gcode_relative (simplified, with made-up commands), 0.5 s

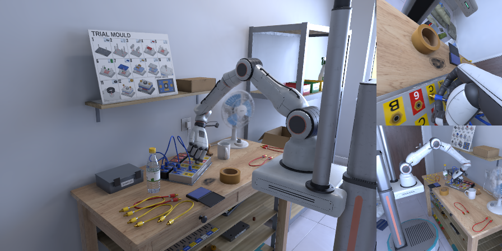R 653 -17 55, 34 16 -93, -78 60 -18, 0, tips 24 50 154, 26 81 156, 9 61 96, -14 57 86, -30 57 77. Base. Camera -311 1085 641, 65 -71 -25, -74 -67 0

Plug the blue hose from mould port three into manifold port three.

G91 G1 X-36.2 Y5.2 Z19.1 A2.3 B3.8 C-4.2 S0.0
M100 (thumb) 3.0 15.6 -10.7
M100 (index) 3.7 -14.6 -11.6
M100 (middle) 0.1 1.7 -5.2
M100 (ring) -0.7 1.8 -4.3
M100 (little) -1.0 1.7 -4.2
